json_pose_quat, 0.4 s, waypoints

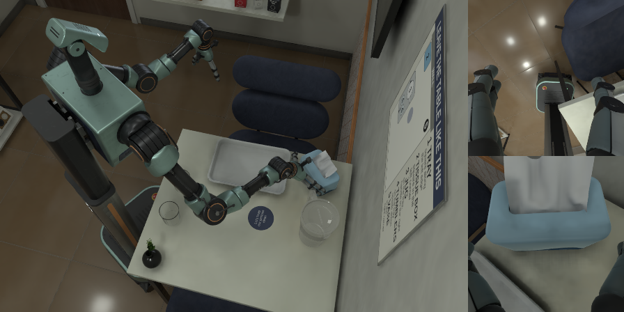R 580 -537 74, 66 -22 -72, -32 -95 0, 126, tips 0 -101 126, 12 102 129, -12 102 129. L 609 126 172, 0 0 -100, 0 -100 0, 126, tips 0 75 145, 12 -74 147, -12 -74 147. Base. Camera -204 -904 1580, 35 37 -86, 71 -70 -1
{"right": {"position": [0.580, -0.537, 0.074], "rotation": [0.061, 0.915, -0.151, 0.369], "gripper": 0.126, "thumb": [0.000, -0.101, 0.126], "index": [0.012, 0.102, 0.129], "middle": [-0.012, 0.102, 0.129]}, "left": {"position": [0.609, 0.126, 0.172], "rotation": [0.001, -1.000, 0.000, 0.001], "gripper": 0.126, "thumb": [0.000, 0.075, 0.145], "index": [0.012, -0.074, 0.147], "middle": [-0.012, -0.074, 0.147]}, "base": [0.000, 0.000, 0.000]}

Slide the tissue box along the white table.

{"right": {"position": [0.598, -0.543, 0.052], "rotation": [0.062, 0.915, -0.151, 0.369], "thumb": [0.000, -0.102, 0.126]}}
